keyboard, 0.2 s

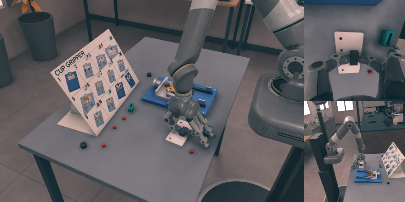R 131 736 744, 9 99 -5, 87 -10 -49, 19, tips 0 -23 157, 30 106 172, 0 19 159, -30 105 172. Base. Camera 750, 0 61 79, 100 0 0

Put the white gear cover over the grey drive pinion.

> r2 x15 index 0 -1 0 ring 0 -1 1
